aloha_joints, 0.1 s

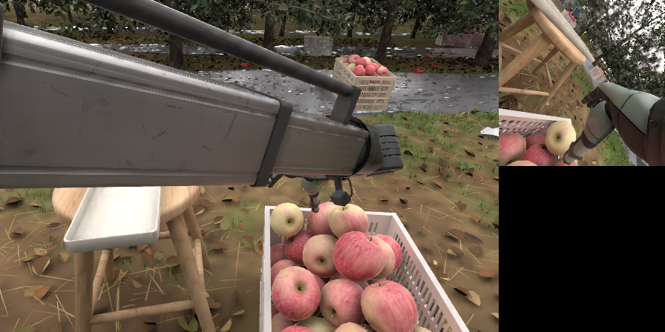R joints 64 71 169 144 54 -78 -128, 487 -539 415, 37 -9 -93, 71 67 22, 96, tips 15 -9 124, 21 103 125, 4 104 125, -12 104 122. Torso joints 307. Camera -25 -320 777, 86 -20 -48, -21 -98 3
[1.120, 1.237, 0.169, 0.144, 0.948, -1.358, -2.231, 1.00, 0.015, -0.009, 0.124, 0.021, 0.103, 0.125, 0.004, 0.104, 0.125, -0.012, 0.104, 0.122, 0.307]

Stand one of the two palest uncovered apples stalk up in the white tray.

[1.111, 1.207, 0.178, 0.153, 0.959, -1.355, -2.298, 1.00, 0.015, -0.010, 0.125, 0.021, 0.103, 0.125, 0.004, 0.103, 0.125, -0.012, 0.104, 0.122, 0.307]
